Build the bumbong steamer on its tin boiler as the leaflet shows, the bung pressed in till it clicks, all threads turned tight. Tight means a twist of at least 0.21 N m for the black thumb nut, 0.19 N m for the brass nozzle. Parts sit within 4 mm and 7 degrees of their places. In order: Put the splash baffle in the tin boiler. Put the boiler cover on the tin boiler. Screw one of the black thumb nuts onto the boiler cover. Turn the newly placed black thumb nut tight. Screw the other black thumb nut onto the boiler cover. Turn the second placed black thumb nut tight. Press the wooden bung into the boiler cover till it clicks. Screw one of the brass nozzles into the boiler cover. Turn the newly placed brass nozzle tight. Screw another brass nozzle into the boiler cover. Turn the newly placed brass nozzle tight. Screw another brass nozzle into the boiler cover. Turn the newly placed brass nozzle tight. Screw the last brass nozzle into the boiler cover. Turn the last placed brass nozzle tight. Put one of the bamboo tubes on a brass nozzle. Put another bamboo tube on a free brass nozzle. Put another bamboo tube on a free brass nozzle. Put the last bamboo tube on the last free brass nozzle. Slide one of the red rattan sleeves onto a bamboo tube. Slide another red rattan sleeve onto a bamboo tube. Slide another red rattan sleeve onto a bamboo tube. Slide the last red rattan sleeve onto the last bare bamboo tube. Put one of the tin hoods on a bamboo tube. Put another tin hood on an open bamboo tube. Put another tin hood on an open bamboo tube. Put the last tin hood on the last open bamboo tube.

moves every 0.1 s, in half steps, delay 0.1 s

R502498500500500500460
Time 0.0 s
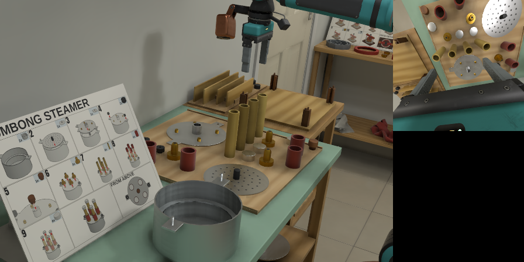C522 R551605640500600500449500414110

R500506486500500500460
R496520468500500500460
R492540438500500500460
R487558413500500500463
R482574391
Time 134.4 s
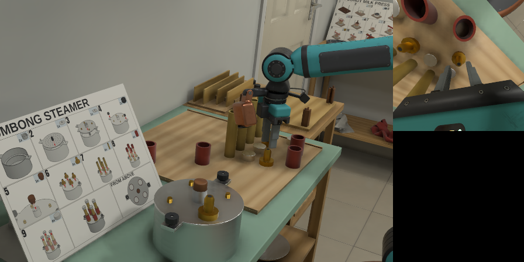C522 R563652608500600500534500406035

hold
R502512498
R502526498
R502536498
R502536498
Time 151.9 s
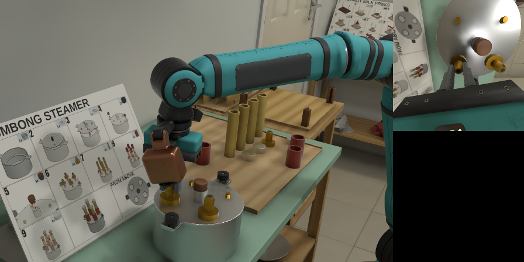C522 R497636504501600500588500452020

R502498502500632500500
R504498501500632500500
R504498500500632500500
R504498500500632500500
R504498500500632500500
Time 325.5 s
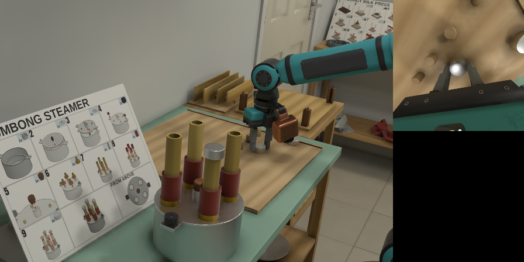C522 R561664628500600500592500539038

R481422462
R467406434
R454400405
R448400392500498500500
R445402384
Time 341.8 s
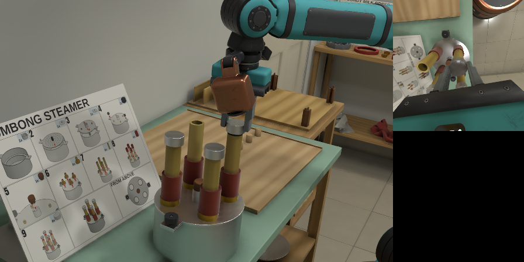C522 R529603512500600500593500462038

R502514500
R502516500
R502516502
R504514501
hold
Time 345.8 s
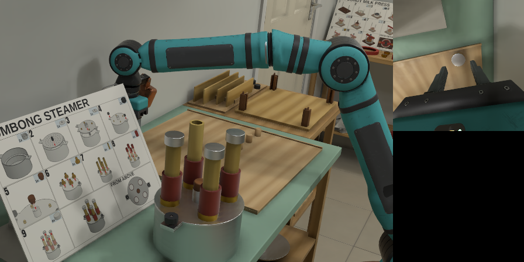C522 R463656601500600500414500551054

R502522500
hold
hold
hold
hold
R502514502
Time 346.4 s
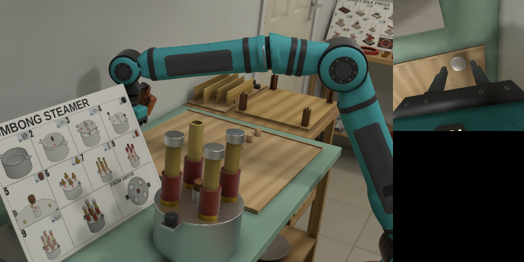C522 R463659601500600500414500551054

R504532501
R504536501
R504524500
R502508500
R502502500500500502460
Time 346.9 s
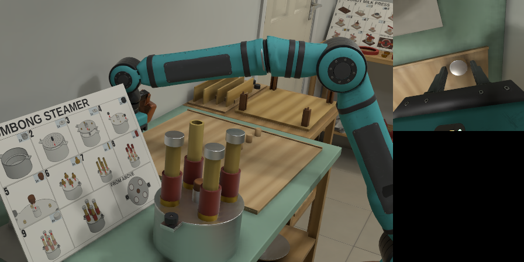C522 R463665601500600500414500551054

R502500502500500500460
R502498502500500500460
R502498502500500500490
R502494500500500500490
R504472500500500500490
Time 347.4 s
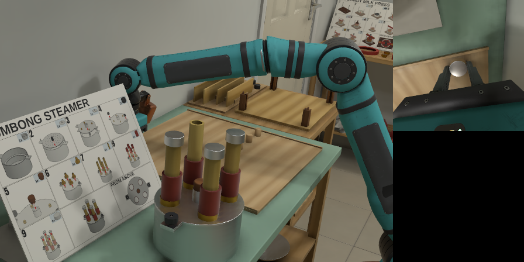C522 R463665601500600500414500551039

R504444498
R507406495
R510378487
R519360473
R527354460500498500500
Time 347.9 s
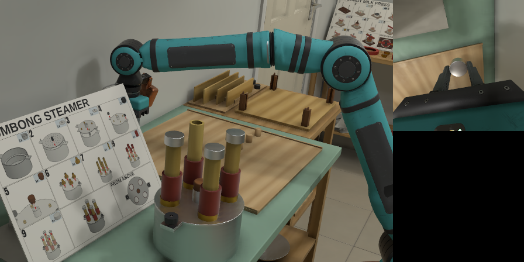C522 R464646599500600500414500551039

R537358443
R548366430
R557382410
R566396399500498500500
R573412388
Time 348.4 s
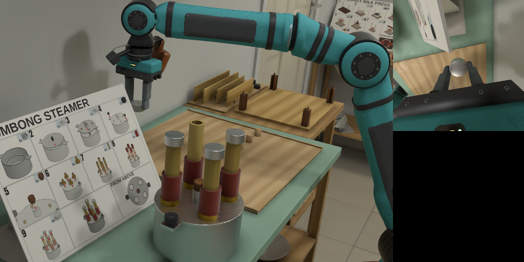C522 R474618582500600501413500550039

R574422384
R578428379498498500500
R578430379
R579430377
R578430379498498498500
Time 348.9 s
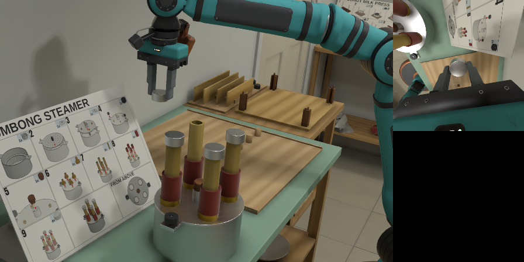C522 R490602556499600501413499549039

R576434380
R572442386
R567458395
R561476408
R546506430
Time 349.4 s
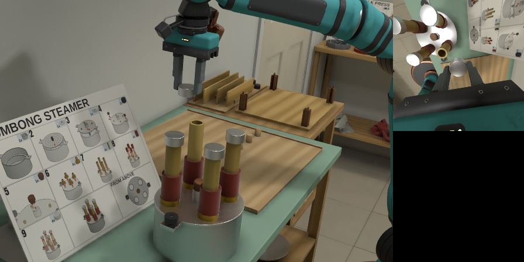C522 R505591531500600500412500548039

R534528449
R519540473500498500500
R509536489
R504522498
hold
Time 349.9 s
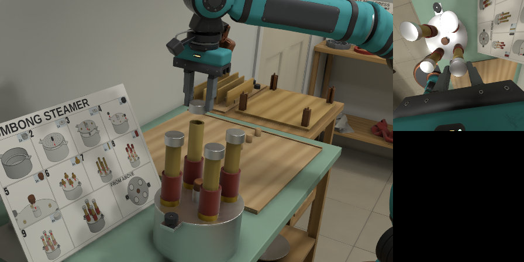C522 R509598524500600500412500547039

hold
hold
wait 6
R502510502
R504520501
R504526501
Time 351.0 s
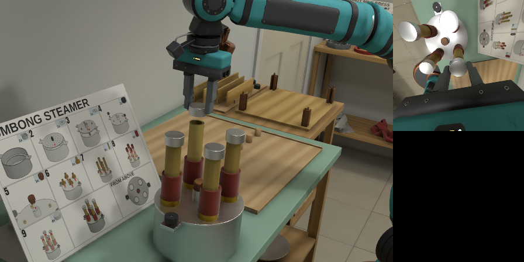C522 R509599524500600500412500547039

R504520501
R502514502
R502512502
R502514500
R504516500
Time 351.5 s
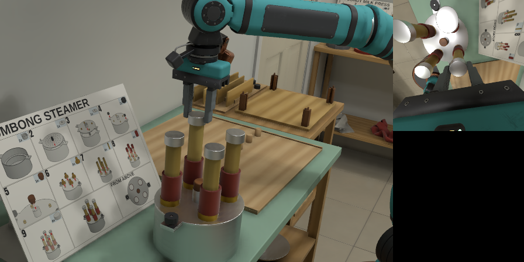C522 R509604524500600500412500547039

R504516500
R504514501
R502508502
hold
hold
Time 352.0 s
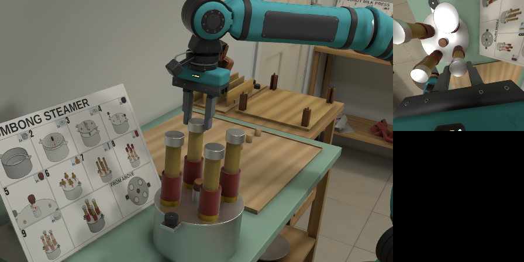C522 R509607524500600500412500547039

R502500500500500500515
hold
hold
hold
R504494501
R504478501
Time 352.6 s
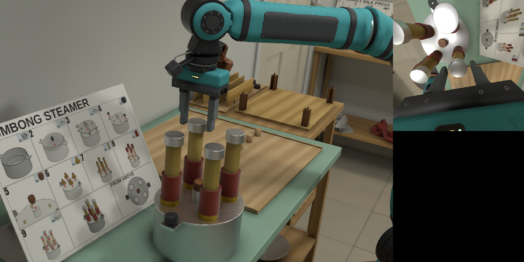C522 R509608524500600500412500547054

R508458503
R524444513
R546440527
R578444545
R602450558
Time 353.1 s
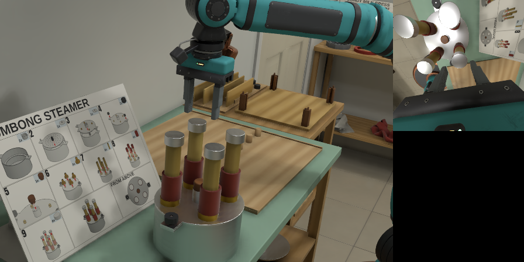C522 R514599527500600500412500547054

R617458566
R619466568
R610474561
R599482554
R580494546
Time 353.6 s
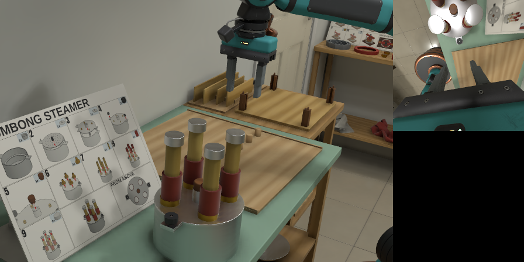C522 R538591540500600500412500547054

R565504538
R543514525
R526518515
R513514504
R506506501
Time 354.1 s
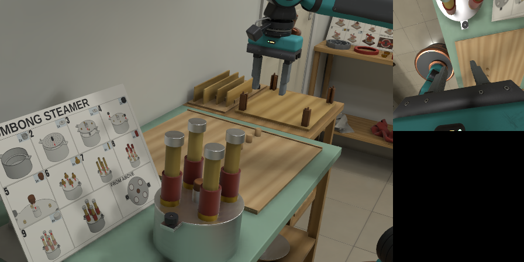C522 R549593547500600500412500547054

hold
hold
hold
hold
hold
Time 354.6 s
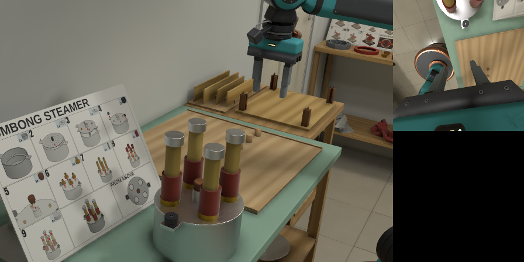C522 R549594547500600500412500547054

hold
hold
hold
hold
hold
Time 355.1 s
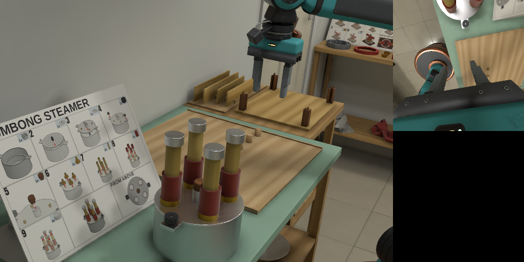C522 R549594547500600500412500547054

done
